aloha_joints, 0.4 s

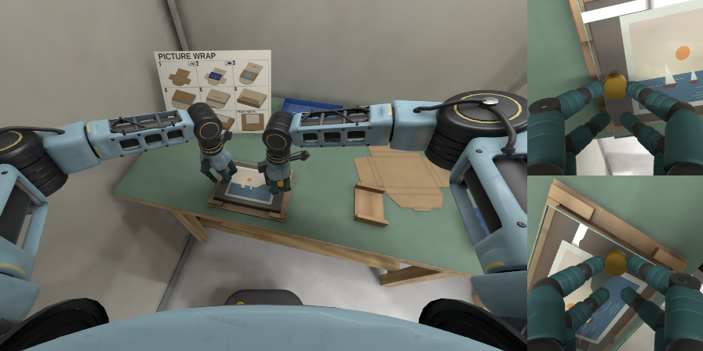R joints 93 20 -110 94 91 -71 -124, 450 -36 65, 0 0 -100, -95 -30 0, 19, tips 19 -17 130, 19 18 131, -19 13 130, -19 -14 130. L joints 83 37 -97 96 83 -80 126, 480 137 66, 0 0 -100, -41 -91 0, 19, tips 18 17 131, 19 -18 131, -19 -13 130, -19 13 130. Torso joints 773. Base. Head 0 55. Camera 126 0 582, 57 0 -82, 0 -100 0
[1.441, 0.652, -1.690, 1.676, 1.443, -1.388, 2.191, 0.17, 0.018, 0.017, 0.131, 0.019, -0.018, 0.131, -0.019, -0.013, 0.130, -0.019, 0.013, 0.130, 1.620, 0.344, -1.915, 1.636, 1.593, -1.243, -2.170, 0.17, 0.019, -0.017, 0.130, 0.019, 0.018, 0.131, -0.019, 0.013, 0.130, -0.019, -0.014, 0.130, 0.773, 0.000, 0.000, 0.000, 0.001, 0.961]

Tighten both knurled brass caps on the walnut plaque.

[1.467, 0.651, -1.718, 1.619, 1.481, -1.369, 1.212, 0.01, 0.018, -0.016, 0.111, 0.019, 0.028, 0.096, -0.019, 0.027, 0.100, -0.019, -0.027, 0.100, 1.619, 0.334, -1.911, 1.574, 1.609, -1.246, -1.302, 0.01, 0.019, 0.014, 0.112, 0.019, -0.029, 0.096, -0.019, -0.026, 0.101, -0.019, 0.026, 0.100, 0.772, 0.000, 0.000, 0.000, 0.002, 0.959]
